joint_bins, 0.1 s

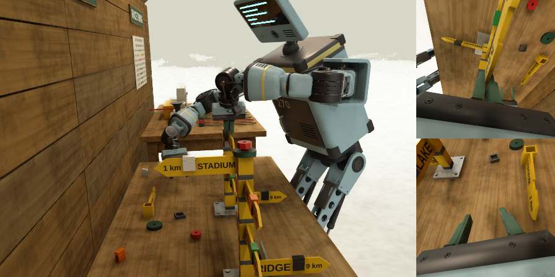R joints 90 34 -89 65 126 -48 101, 595 -131 77, 7 72 -69, 99 -10 0, 58. L joints 120 44 -88 96 105 -87 121, 513 195 303, -9 -22 -97, 93 -37 0, 5. Torso joints 412. Base. Camera 1103 1367 610, -39 -89 -23, -91 41 -4

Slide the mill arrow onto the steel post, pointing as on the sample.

128 128 128 128 128 128 128 134 125 128 127 128 126 130 127 1 128 128 128 128
